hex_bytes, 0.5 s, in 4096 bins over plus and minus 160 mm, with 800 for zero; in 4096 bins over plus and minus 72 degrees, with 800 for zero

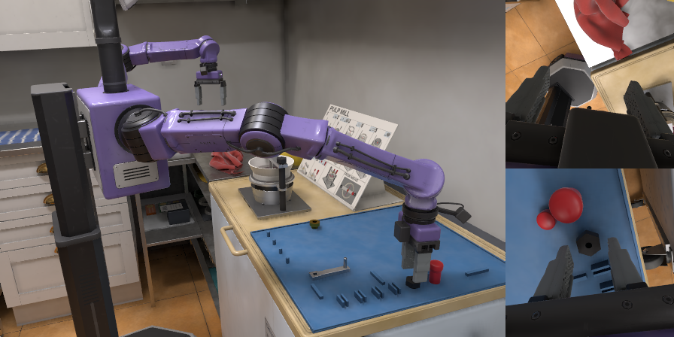R 330 517 793, -1 100 0, 11 0 -99, 44. L -179 275 1671, 0 100 0, 95 0 -31, 94. Base. Camera 567, -1 32 95, 100 5 0

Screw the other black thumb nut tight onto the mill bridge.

8077F48C2800800800894800800800800800800000800800800
